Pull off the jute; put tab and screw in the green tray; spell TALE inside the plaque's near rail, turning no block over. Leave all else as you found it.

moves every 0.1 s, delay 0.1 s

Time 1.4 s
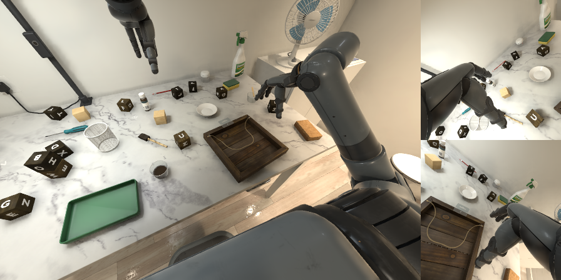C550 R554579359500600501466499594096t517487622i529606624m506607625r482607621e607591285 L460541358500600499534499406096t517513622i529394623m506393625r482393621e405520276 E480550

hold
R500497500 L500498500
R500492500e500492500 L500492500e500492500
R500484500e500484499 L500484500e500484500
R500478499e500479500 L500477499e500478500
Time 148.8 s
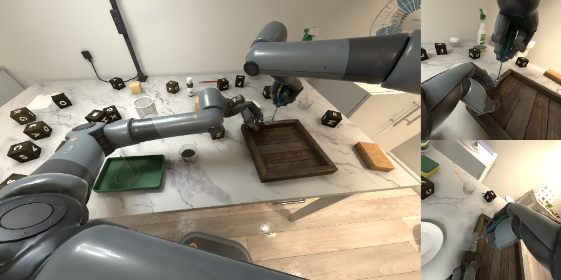C550 R564579365499600500600501493001t524536622i525562626m506546619r486543556e588521290 L547596353567568470457503410034t517478624i526428625m506428624r485428621e419578316 E513550

Rt498513496i498484494m500501501
Rt497508498i499486495m500503502 Lr500495502
R501501501t498512496i498484494m500502501
R500504500500493499500t498511496i499485495
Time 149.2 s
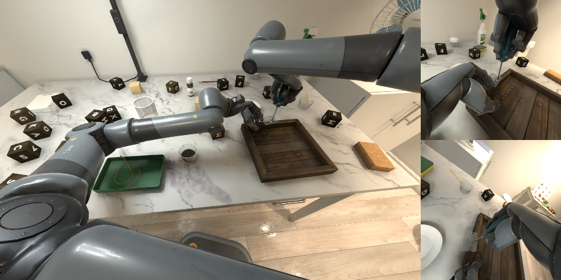C550 R564579365499600500600501493002t524536622i525562626m506546619r486543556e587521290 L547597353567568470457503410034t517478624i526428625m506428624r485428621e419578316 E513550

R498507499500484499500t497509497i499486495m500503502
R499508499499470499500t497511496i499485494m500502501
R501508499499456500500t498514495i498483494m500501501
R502507499498449501500t498515494
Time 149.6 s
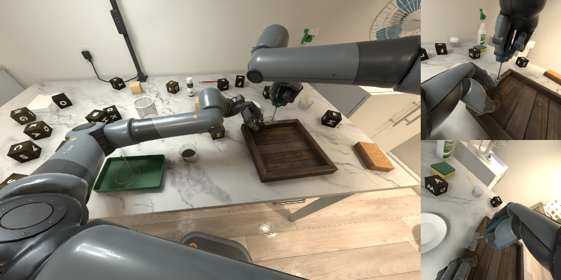C550 R564579364501600501594499535001t525536622i525562625m506546618r486543556e597520284 L547597353567568470457503410034t517478624i526428625m506428624r485427621e419578316 E513550

R502507499498447501500
R502507499499447500500 Lr500496502
R503507499499448501500
R503507500498448501500
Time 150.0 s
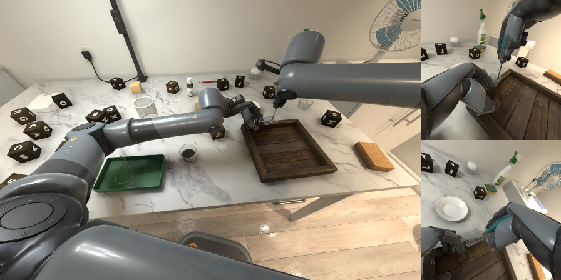C550 R564579363500600501542499591001t525537622i525562626m506546618r486543556e611523270 L546596354567568470457503410034t517478624i526428625m506428624r485427621e419578316 E513550

R503507501498447501500
R503507502499447501500
R504507502499448501500 Lr500496501
R504507503499448501500
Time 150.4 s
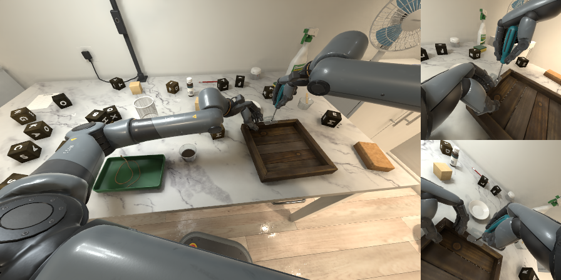C550 R565579363501600500466500594001t525536622i525562626m506545618r486543556e617527262 L546596354567569470457503410034t517478624i526428625m506428624r485427621e419578316 E513550

R503507504499448501500
R502506504499447501500
R502506504499447501500
R501506504499447501500
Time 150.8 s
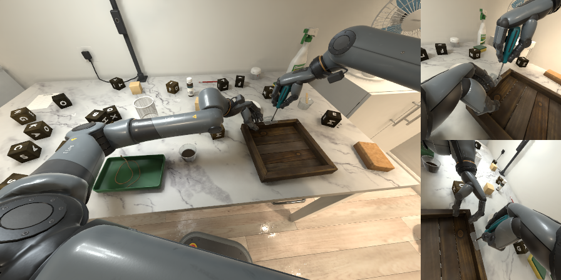C550 R566579364501600501410501544001t525536622i525562626m506545618r486543556e614534272 L546597354567569470457503410034t517478624i526428625m506428624r485427621e419578316 E513550

R500506504499447500500
R499506504499450500500 Lr500497502
R499506504499459500500
R499505503499470500500
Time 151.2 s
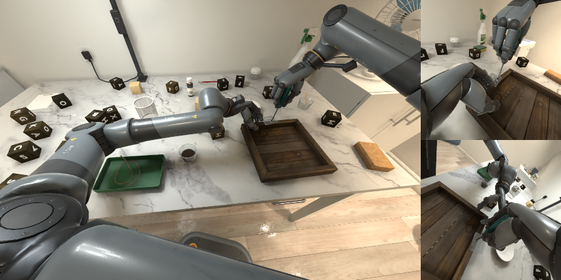C550 R566579365501600501403501475001t525536622i525562626m506545618r486543556e600540288 L546596354567569470457503410034t517478624i526428625m506428624r485428621e419578316 E513550

R499505502499484500500 Lr500496501
hold
hold
R501504503499507501500
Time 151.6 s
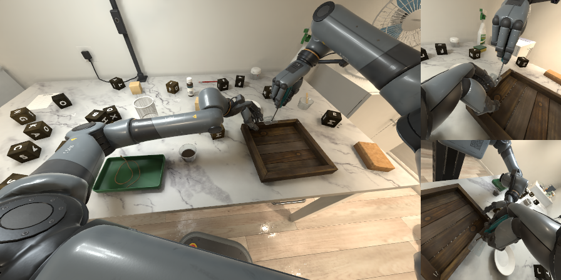C550 R566579365501600500408501462001t525536622i525562626m506545618r486543556e595540292 L546597354567569470457503410034t517478624i526428625m506428624r485428621e419578316 E513550

R503502504499517502500e515498489
R503502503500533501500e531495476
R502503501500547500500
R501503498500553501500
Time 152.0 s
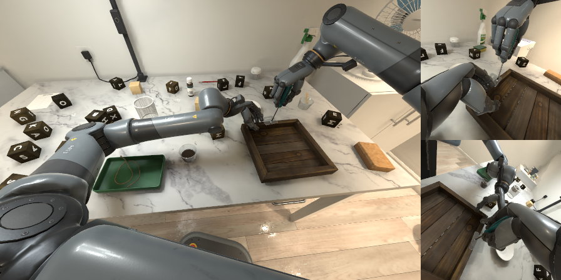C550 R566579365501600500400501497001t525536622i525562626m506546619r486543556e602539286 L547597353567568470457503410034t517478624i526428625m506428624r485428621e419578315 E513550

R501503499500553501500e533486454
R500504500500551500500
R499504500501548500500e513477469
R499504500501545500500e507478475
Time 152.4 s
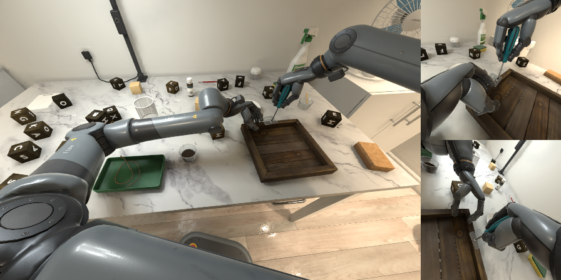C550 R566579364500600499433501574001t524536622i525562626m506546619r486543556e617531266 L546597354567568470457503410034t517478624i526428625m506428624r485428621e419578316 E513550

R499504500500544500500
R498504501500544500500
R498504502500546499500
R499503502500549499500 Lr500496502
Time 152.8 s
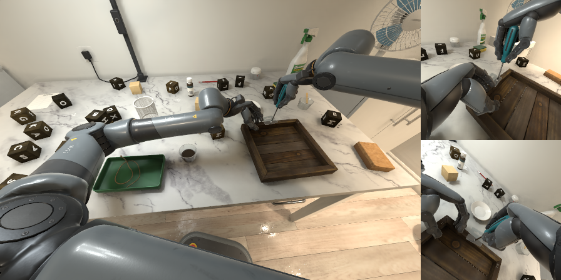C550 R565579364499600499493501600001t524536622i525562626m506546619r486543556e616526263 L546597354567568470457503410034t517478624i526428625m506428624r485428621e419578316 E513550

R499503502500552499500e484492522
R499503502500554499500
R499503503500554498500
R499502504500555498500e463490537
